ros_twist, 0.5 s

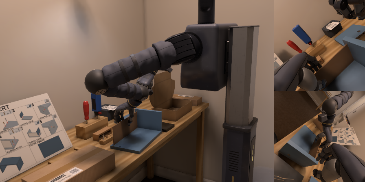R 425 -67 187, 18 2 -98, -6 100 1, 23, tips 15 28 125, 21 66 125, 4 66 126, -12 66 122, -28 69 109. L 436 106 92, 13 -6 -99, -99 8 -13, 30, tips 15 -25 124, 21 -70 125, 4 -70 125, -13 -70 122, -27 -72 110. Base. Camera -384 1145 569, 56 -79 -23, -82 -57 -4

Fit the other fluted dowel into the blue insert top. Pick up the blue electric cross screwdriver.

right_twist: {linear: {x: 0.000, y: 0.000, z: 0.000}, angular: {x: 0.00, y: 0.00, z: 0.00}}
right_gripper: {position: 0.023}
right_thumb: {thumb_x: 0.000, thumb_y: 0.000, thumb_z: 0.000}
right_index: {index_x: 0.000, index_y: 0.000, index_z: 0.000}
right_middle: {middle_x: 0.000, middle_y: 0.000, middle_z: 0.000}
right_ring: {ring_x: 0.000, ring_y: 0.000, ring_z: 0.000}
right_little: {little_x: 0.000, little_y: 0.000, little_z: 0.000}
left_twist: {linear: {x: 0.000, y: 0.000, z: 0.079}, angular: {x: 0.00, y: 0.00, z: 0.00}}
left_gripper: {position: 0.030}
left_thumb: {thumb_x: 0.000, thumb_y: 0.000, thumb_z: 0.000}
left_index: {index_x: 0.000, index_y: 0.000, index_z: 0.000}
left_middle: {middle_x: 0.000, middle_y: 0.000, middle_z: 0.000}
left_ring: {ring_x: 0.000, ring_y: 0.000, ring_z: 0.000}
left_little: {little_x: 0.000, little_y: 0.000, little_z: 0.000}
cmd_vel: {linear: {x: 0.000, y: 0.000}, angular: {z: 0.000}}
